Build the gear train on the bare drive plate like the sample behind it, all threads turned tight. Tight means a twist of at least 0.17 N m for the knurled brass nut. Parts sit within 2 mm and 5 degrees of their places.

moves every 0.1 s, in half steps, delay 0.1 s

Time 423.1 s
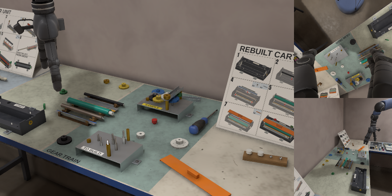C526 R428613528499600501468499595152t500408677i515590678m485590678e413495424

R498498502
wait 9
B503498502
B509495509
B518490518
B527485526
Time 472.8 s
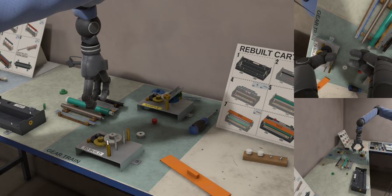C526 R452653557500600499521501598030t500473657i515526659m485525659e494526465

R445498597502472500500t500499502i500501501m500502501e480500603
R447498597502472500500e474500604
R447498597500472500500t500499501e470500604
R447498597502472500500e467504599
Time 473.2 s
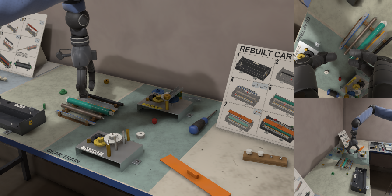C526 R440653579500600499500501600031t500472659i515526660m485526660e489524490

R447498597502472500500e463504595
R445498595502472500500e459504593
R445498595502474500500e455504592
R447498595502474498500e451504590
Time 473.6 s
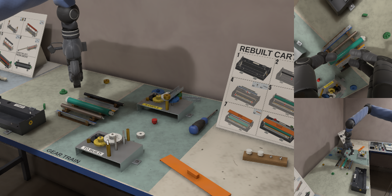C526 R430653598500600499481501598031t500472659i515526660m485526660e480524513

R447498595502472498500e448504588
R447498595500472500500e444506585
R447498597500472500500e440508585
R447500597502472500500e436506580
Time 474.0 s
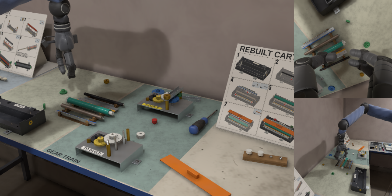C526 R417653622500600499458501591032t500472659i515526660m485526660e468524533

R447504595502472500500e432508578
R452520588502476498500e437524574
R457540574502480498500e452552566
R474558546502488500500e474558544
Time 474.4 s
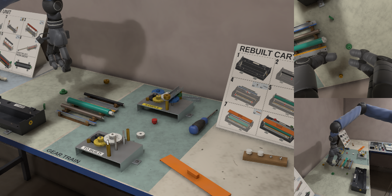C526 R408655640500600499443501582032t500472659i515526660m485526660e453526551

R490566517502496500500e494554522
R498556502
R498542496
R498528496
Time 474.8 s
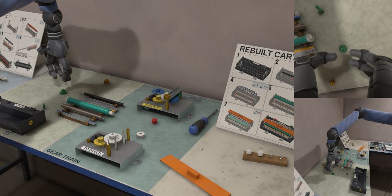C526 R404668647500600499438501579032t500472659i515526660m485526660e449537558

R498516498
R498506500
hold
hold
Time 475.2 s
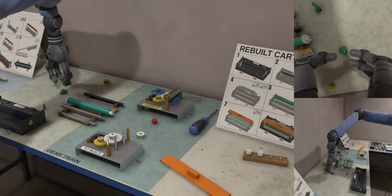C526 R404673646500600500439500579032t500472659i515526660m485526660e449540559

hold
hold
hold
R498496498
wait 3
R500516500
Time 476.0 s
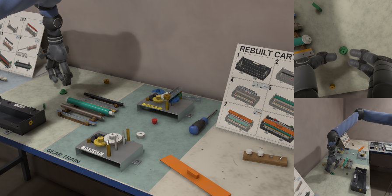C526 R405673646500600500439500579032t500472659i515526660m485526660e450540559

R500534502
R500544502
R500540502e497530508
R500528500e497520506
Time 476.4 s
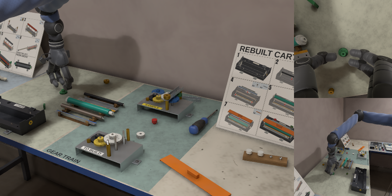C526 R405679646500600499439500579032t500472659i515526660m485526660e449545560

R498516498e500512502
hold
hold
hold
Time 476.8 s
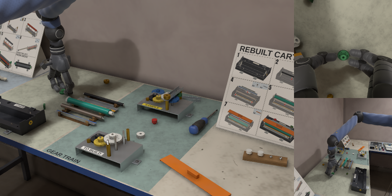C526 R405684646500600500439500579032t500472659i515526660m485526660e449547561

hold
Rt500505500i500496500m500496500
Ri500495500m500495500
Rt500505500i500495500m500495500
Ri500495500m500495500
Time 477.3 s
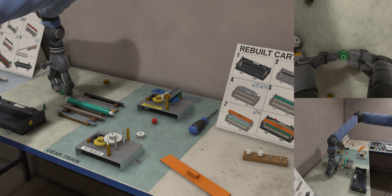C526 R405683646500600500439500579025t500476658i515524660m485524660e449547561

Rt500502500i500495500m500495500
Rt500498500i500500499m500495500
Rt500500499i500499499m500499499
Rt500504497i500496498m500498498
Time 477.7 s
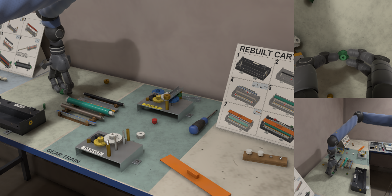C526 R405683646500600500439500579020t500477659i515520660m485519661e449547561

Rt500505497m500497498
hold
Rt500506498i500494498m500496499
hold
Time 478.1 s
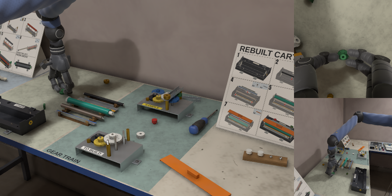C526 R405683646500600500439500579020t500477658i515520660m485518660e449547561

Rm500495498
R498496500t500507497i500493498
R498480500
R498460500
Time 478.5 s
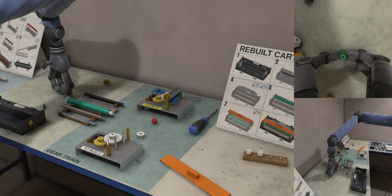C526 R405683646500600500439500579019t500477659i515520660m485518660e449547561

R498436498t500507496
R498418498i500493496e503450486
R501404494500498500500t500508496e504440482
R505402486500492500500i500492496m500494497e508436475
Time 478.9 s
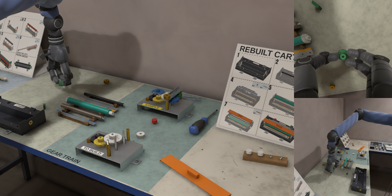C526 R405673646500600500439500579019t500477659i515520661m485518660e450539558

R524420460500474500500t500509495e524436458
R539448429498454500500e540442439
R552474412498442500500e549452430
R555490407498436500500e551462426
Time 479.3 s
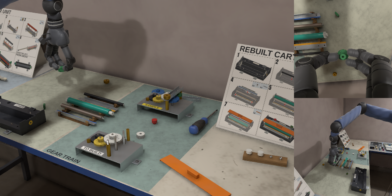C526 R409655640500600501428500569019t500477659i515520661m485518660e455524548

R555498407498436500500e549466426
R553500409498436502500e543468426
R555498407498434500500e541466422
R553498407498436500500e537470423
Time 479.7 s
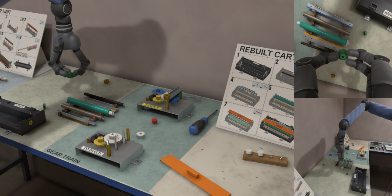C526 R422653618500600501402500522019t500477659i515520661m485518660e466515531

R553496409498436500500e533470423
R553498407498436500500e532474421
R553498409498436500500e530476420
R553498409498436500500e526476420
